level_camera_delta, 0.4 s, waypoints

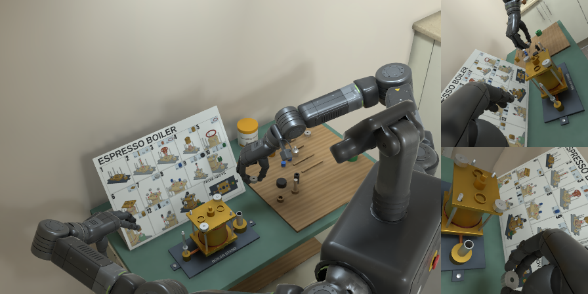R 34 1131 1132, 0 100 0, -100 0 1, 17, tips 15 30 124, 24 63 125, 6 62 125, -10 43 56, -22 42 51. L -318 1072 858, 19 96 21, -61 28 -74, 96, tips 15 12 123, 21 -106 124, 4 -106 125, -13 -107 122, -28 -104 102. Base. Camera 1281, -4 66 75, 100 6 0

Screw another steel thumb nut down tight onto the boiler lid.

R418474446500500500485t500510498i500497499m500493497r500500500l500500500 L500500500 B500500500
